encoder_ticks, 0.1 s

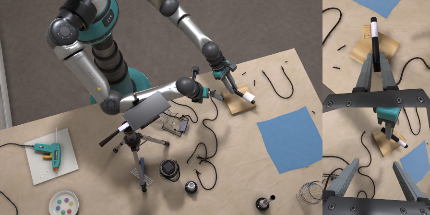R joints 58 25 -64 79 -119 66 -60, 535 -15 156, 31 37 -87, 89 20 41, 80. L joints 37 14 -37 66 -160 56 23, 597 106 71, 60 -11 -79, -12 -99 5, 16. Torso joints 292. Camera 715 -616 1582, -22 31 -93, 87 49 -5
2706,2327,1324,2946,696,2794,1361,80,2471,2210,1631,2804,231,2680,2312,16,292

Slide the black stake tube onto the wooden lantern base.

2707,2327,1324,2947,696,2795,1361,80,2475,2215,1616,2798,237,2671,2321,9,291
